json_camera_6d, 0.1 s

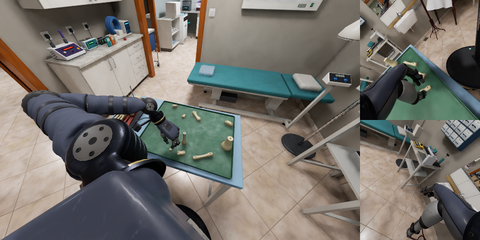R 570 390 59, 0 67 74, 87 -37 33, 96, tips 15 -12 123, 21 106 124, 4 106 125, -13 107 122, -28 104 102. L -51 121 612, 0 68 74, -87 -37 33, 18, tips 15 -30 125, 24 -63 126, 7 -63 126, -9 -40 65, -21 -39 60. Base. Head 51 48. Camera 591, 0 -67 -74
{"right": {"position": [0.570, 0.390, 0.059], "rotation": [-0.493, -0.644, 0.585, 0.870, -0.366, 0.331], "gripper": 0.096, "thumb": [0.015, -0.012, 0.123], "index": [0.021, 0.106, 0.124], "middle": [0.004, 0.106, 0.125], "ring": [-0.013, 0.107, 0.122], "little": [-0.028, 0.104, 0.102]}, "left": {"position": [-0.051, 0.121, 0.612], "rotation": [-0.495, 0.638, -0.590, -0.869, -0.367, 0.332], "gripper": 0.018, "thumb": [0.015, -0.030, 0.125], "index": [0.024, -0.063, 0.126], "middle": [0.007, -0.063, 0.126], "ring": [-0.009, -0.040, 0.065], "little": [-0.021, -0.039, 0.060]}, "base": [0.000, 0.000, 0.000], "head": [0.884, 0.831]}

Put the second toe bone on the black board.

{"right": {"position": [0.569, 0.389, 0.058], "rotation": [-0.495, -0.645, 0.583, 0.869, -0.367, 0.331], "gripper": 0.096, "thumb": [0.015, -0.012, 0.123], "index": [0.021, 0.106, 0.124], "middle": [0.004, 0.106, 0.125], "ring": [-0.013, 0.107, 0.122], "little": [-0.028, 0.104, 0.102]}, "left": {"position": [-0.046, 0.126, 0.616], "rotation": [-0.492, 0.643, -0.587, -0.870, -0.362, 0.334], "gripper": 0.018, "thumb": [0.015, -0.031, 0.125], "index": [0.024, -0.063, 0.126], "middle": [0.007, -0.063, 0.126], "ring": [-0.009, -0.040, 0.066], "little": [-0.021, -0.039, 0.059]}, "base": [0.000, 0.000, 0.000], "head": [0.882, 0.831]}
